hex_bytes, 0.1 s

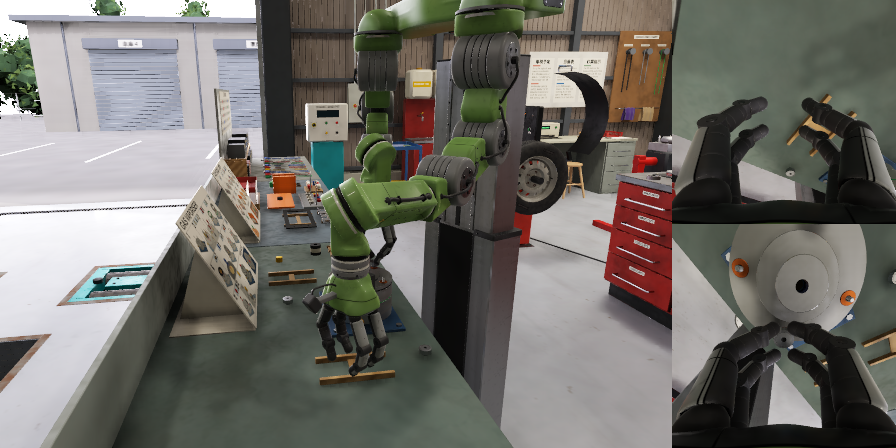R 90 386 1057, 0 100 0, -94 0 35, 7, tips 18 -12 147, 18 12 146, -18 12 146, -18 -12 147. L 20 418 662, 0 100 0, -65 0 76, 37, tips 19 27 146, 18 -26 147, -18 -26 147, -18 27 146. Base. Camera 519, 0 28 96, 100 1 0

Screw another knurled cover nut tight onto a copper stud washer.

80A803829802803565F01800800800800800800800800800800800800800800800800800800B3C800800800800800800800800800800800800800800800
